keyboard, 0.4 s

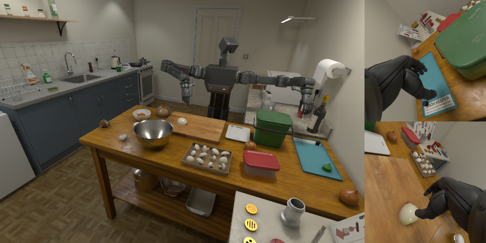R 56 499 1283, 0 100 -1, 16 -1 -99, 26, tips 13 13 105, 12 65 105, 5 36 62, -9 34 55, -18 32 50. L 833 459 1106, -2 100 0, 22 1 97, 52, tips 13 -7 104, 17 -72 106, 3 -71 105, -11 -72 102, -23 -73 92. Base. Camera 693, 2 46 89, 100 -3 0

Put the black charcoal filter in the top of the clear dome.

R> x1 L> d81 f59 s29 q21
